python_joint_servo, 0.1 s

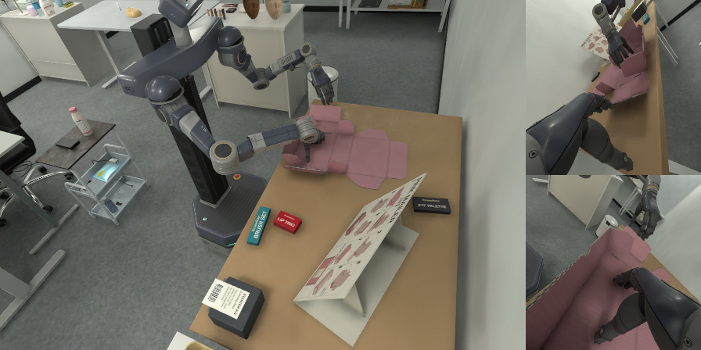R joints 14 75 -84 62 106 -66 -61, 513 43 796, 1 1 -100, -17 98 1, 96, tips 15 -10 124, 21 103 125, 4 103 125, -13 104 121, -28 102 103. L joints 87 42 -57 95 84 -86 -66, 439 362 833, 29 -10 -95, -57 78 -26, 96, tips 15 12 123, 20 -100 125, 4 -107 125, -12 -107 122, -28 -103 103. Torso joints 467. Base. Camera 906 -850 1694, -41 55 -72, 87 48 -13
right.servo_j([0.251, 1.308, -1.473, 1.076, 1.851, -1.151, -1.064])
right.gripper.move(0.096)
right.move_thumb(0.015, -0.010, 0.124)
right.move_index(0.021, 0.103, 0.125)
right.move_middle(0.004, 0.103, 0.125)
right.move_ring(-0.013, 0.104, 0.121)
right.move_little(-0.028, 0.102, 0.103)
left.servo_j([1.517, 0.738, -0.990, 1.663, 1.461, -1.506, -1.147])
left.gripper.move(0.096)
left.move_thumb(0.015, 0.012, 0.123)
left.move_index(0.020, -0.100, 0.125)
left.move_middle(0.004, -0.107, 0.125)
left.move_ring(-0.012, -0.107, 0.122)
left.move_little(-0.028, -0.103, 0.103)
torso.move(0.467)
base.move(0.000, 0.000, 0.000)

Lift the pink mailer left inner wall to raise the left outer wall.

right.servo_j([0.222, 1.312, -1.498, 1.049, 1.831, -1.157, -1.049])
right.move_thumb(0.015, -0.009, 0.124)
right.move_middle(0.001, 0.112, 0.125)
right.move_ring(-0.012, 0.104, 0.121)
left.servo_j([1.497, 0.746, -1.008, 1.662, 1.439, -1.504, -1.136])
left.move_index(0.025, -0.102, 0.125)
left.move_middle(0.004, -0.108, 0.125)
left.move_little(-0.028, -0.104, 0.102)
torso.move(0.465)
